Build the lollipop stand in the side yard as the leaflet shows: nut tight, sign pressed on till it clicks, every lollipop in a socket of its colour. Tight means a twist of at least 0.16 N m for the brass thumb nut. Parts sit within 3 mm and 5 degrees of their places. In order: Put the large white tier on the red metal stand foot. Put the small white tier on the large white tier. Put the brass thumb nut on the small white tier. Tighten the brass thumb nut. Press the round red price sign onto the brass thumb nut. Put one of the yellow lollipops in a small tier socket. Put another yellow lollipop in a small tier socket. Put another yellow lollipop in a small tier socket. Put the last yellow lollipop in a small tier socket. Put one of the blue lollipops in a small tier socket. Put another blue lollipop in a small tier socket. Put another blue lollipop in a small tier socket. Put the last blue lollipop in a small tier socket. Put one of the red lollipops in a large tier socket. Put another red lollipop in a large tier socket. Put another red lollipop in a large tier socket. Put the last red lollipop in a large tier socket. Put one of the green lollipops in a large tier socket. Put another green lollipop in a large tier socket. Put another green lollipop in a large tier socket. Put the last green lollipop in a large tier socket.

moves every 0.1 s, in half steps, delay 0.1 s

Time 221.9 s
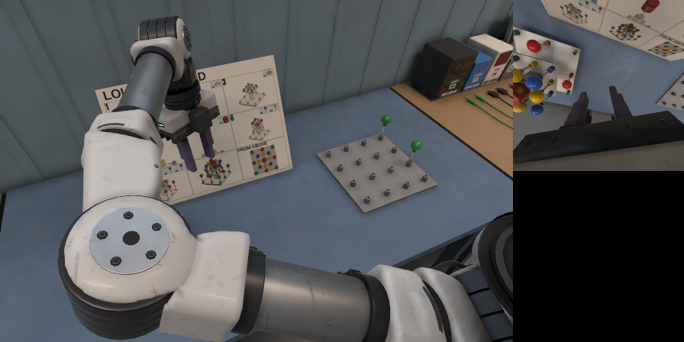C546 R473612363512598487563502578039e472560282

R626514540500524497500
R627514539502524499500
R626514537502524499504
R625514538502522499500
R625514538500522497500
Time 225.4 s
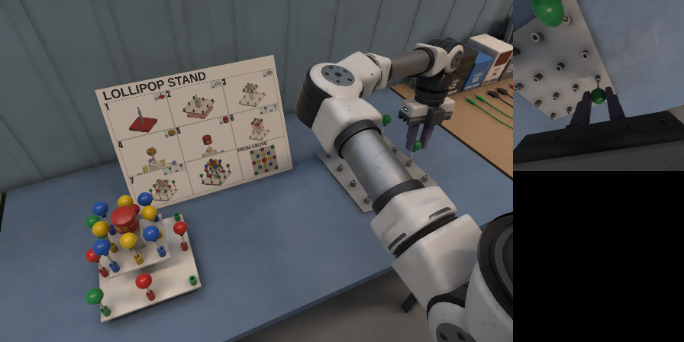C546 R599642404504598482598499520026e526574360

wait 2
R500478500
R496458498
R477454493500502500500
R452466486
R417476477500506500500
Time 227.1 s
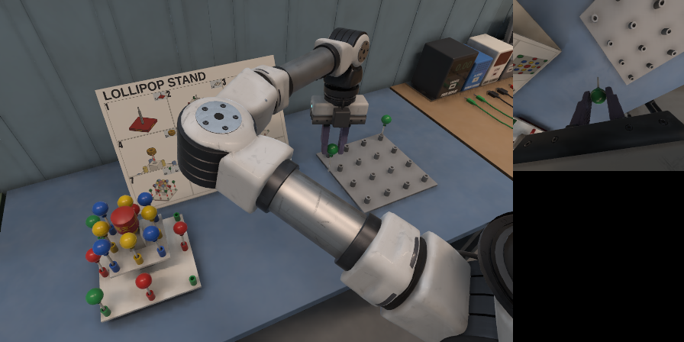C546 R540627386501599484600498497026e485566325

R375492464498520501500
R375492464501520502500
R374494463501520502500
R374494463500518500500
R374496463500518500500
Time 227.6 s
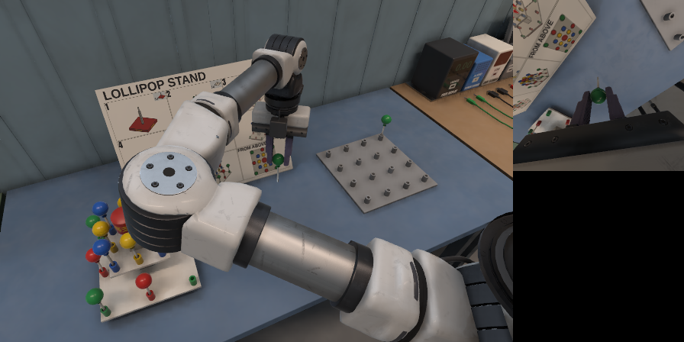C546 R505625375498599485597499478026e474566303

R374498463500518500500
R375498464501516502500
R377500463501514502500
R377502463500514500500
R377508463500512500500
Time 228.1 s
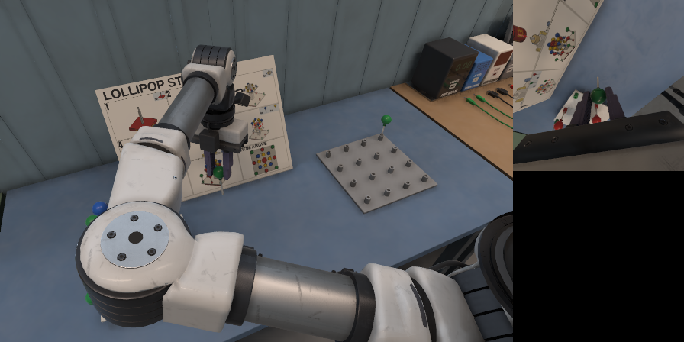C546 R477625366496599486594499465026e470568286

R385514467500508500500
R412524474500506503500
R442526484
R471520492
hold
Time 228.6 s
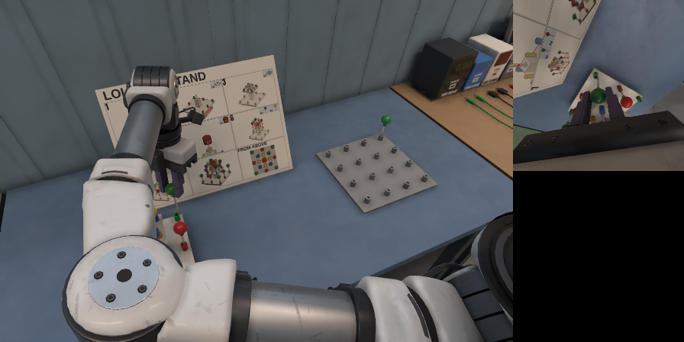C546 R452630358495599486591499459026e469571278

hold
hold
hold
R500504500
R500512500500500503500
R500520500e497516500
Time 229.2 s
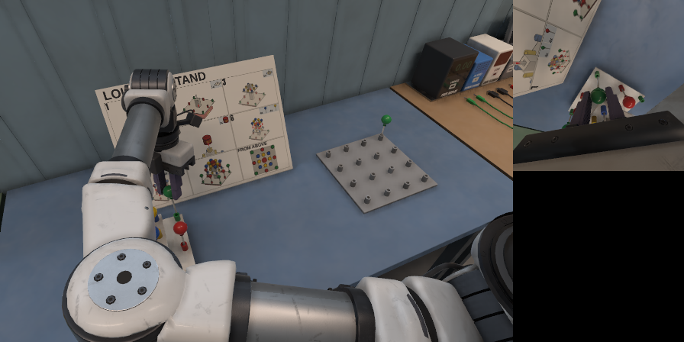C546 R451631358495599486591499459026e469571278

R500524500
R500524500
R500522500
hold
hold
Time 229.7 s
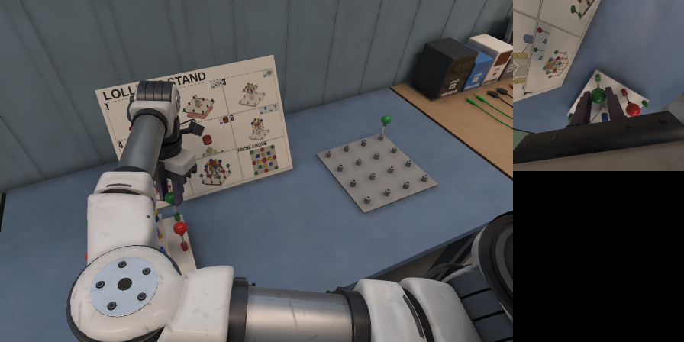C546 R451636358493599486591500459026e469575278

R500500500
hold
R500500500500500500514
R500500500500500500509
hold
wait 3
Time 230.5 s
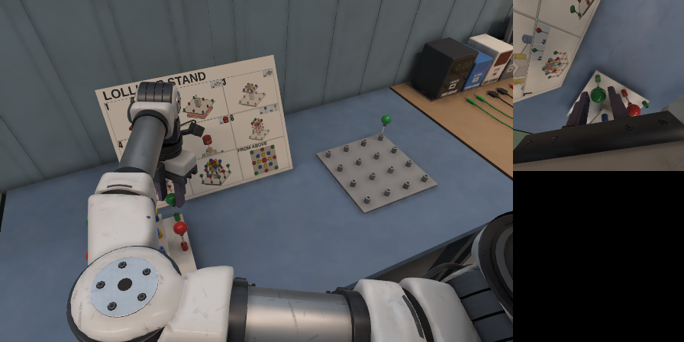C546 R451637358493599486591500459035e469575278

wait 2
R500480500
R505460504
R535456519500504500500
R571466537500508500500
R602478551500512500500
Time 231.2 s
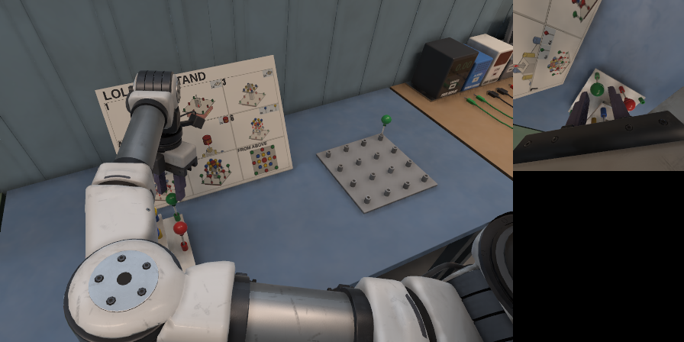C546 R453631359493599486591500458035e469572279

R615484558500516500500
R623490562500520500500
R624492564499522498503
R624496564499524498500
R622496565500526500505
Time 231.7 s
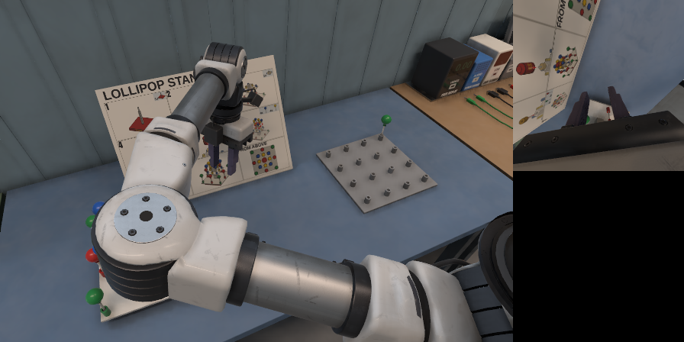C546 R481627374491599487584500445035e471569294

R624498564500530500500
R624498564500530500500
R623500562499532498500
R623500562500532500503
R623500562500532500500
